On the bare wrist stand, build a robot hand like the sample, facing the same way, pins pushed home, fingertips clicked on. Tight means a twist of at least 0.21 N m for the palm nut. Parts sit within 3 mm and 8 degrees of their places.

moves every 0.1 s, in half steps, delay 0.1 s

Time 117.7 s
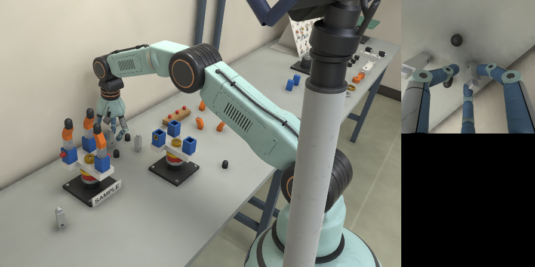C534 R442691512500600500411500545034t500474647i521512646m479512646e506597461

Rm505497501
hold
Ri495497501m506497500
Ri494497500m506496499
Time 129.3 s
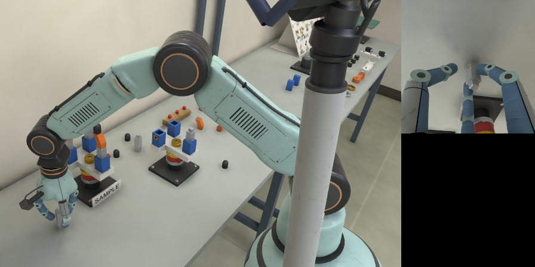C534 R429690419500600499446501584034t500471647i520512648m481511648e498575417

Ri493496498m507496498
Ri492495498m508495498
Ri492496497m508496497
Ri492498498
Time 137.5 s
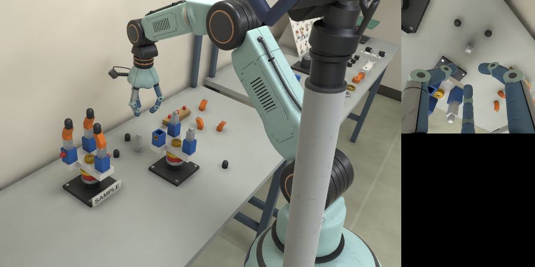C534 R466662508500600498542501591042t500471647i525514647m475514647e523566453

R493564495501496502500
R499556498
R500542500
R500528500
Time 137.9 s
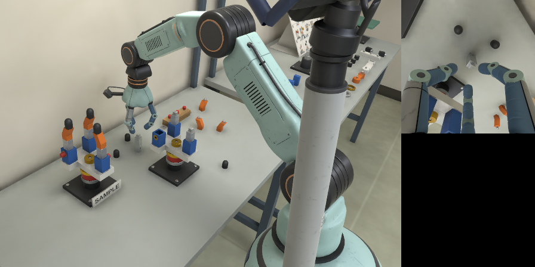C534 R464676507500600499538501592042t500471647i525514647m475514647e519572455

R500514500
hold
hold
hold
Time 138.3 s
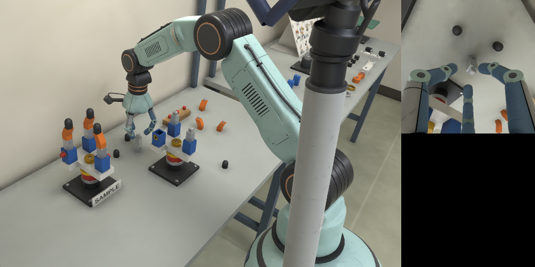C534 R464681507500600500538501592042t500471647i525514647m475514647e518573456

R500514500t500503499i496498499m504498499
R500528500502502499500t500509497i489494496m510494496
R500536500t500504499i494497498m505497499
R502536499t500509497i489494495m511494496
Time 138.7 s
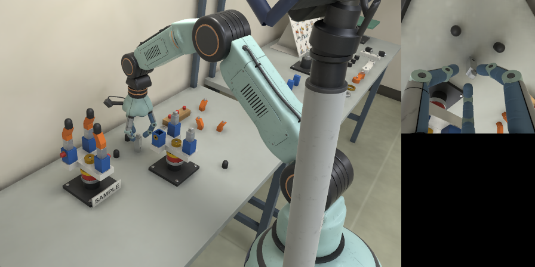C534 R464685507500600500539500592030t500476645i519511645m480511645e518574456

R502530499500502500500t500496502i505503502m496503502
R500522500m495503502
R500512500t500494502i508505503m493505503
Rm496502502
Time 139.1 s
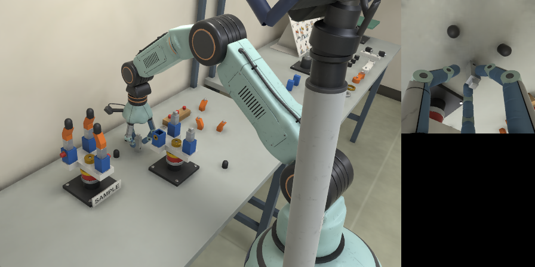C534 R464691506500600500540500592033t500475646i521512646m479512646e516578458

Ri501501500m499501500
hold
Ri495497501m505497500
hold
hold
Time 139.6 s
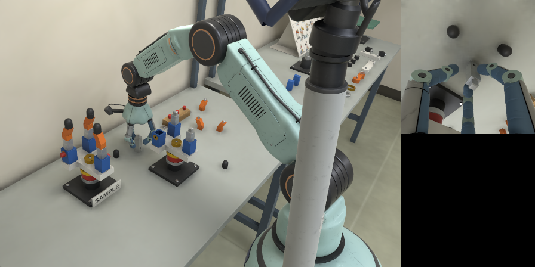C534 R464691506500600500540500592035t500474646i521512647m479513647e516578458

Ri495497501m505497501
Ri495497500m505497501
Ri494497499m505497500
Ri493496498m507496498
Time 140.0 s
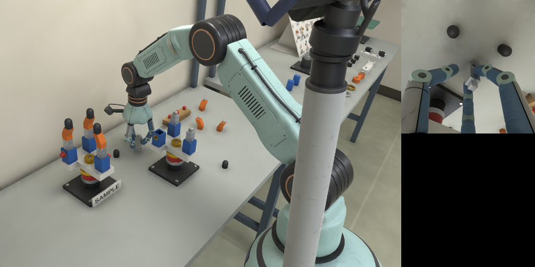C534 R464691507500600500540500592027t500474646i517509648m484509648e516578458

Ri492496498m508496497
Ri493497498
Ri493499498m507498498
hold
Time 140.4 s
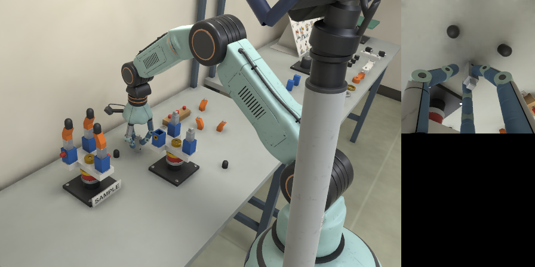C534 R464691507500600500540500592024t500474646i516507648m485507648e516578458

hold
R500482500
R500462500
R500438500500498500500
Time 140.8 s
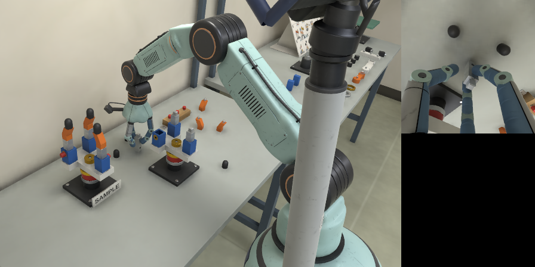C534 R464689506500600500540500592024t500474646i516507648m485507648e516577457

R499422498500492500500
R501412497494464497500
R502410495489436492500
R506414486486422491500
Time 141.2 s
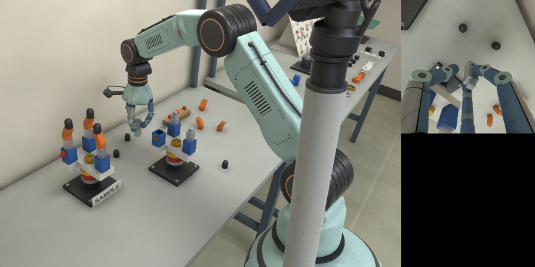C534 R464671506502600498522502597024t500474646i516507648m485507648e520570454

R514424475487416489500
R529440460490416485500
R542452447492416484500
R547464444493420483500
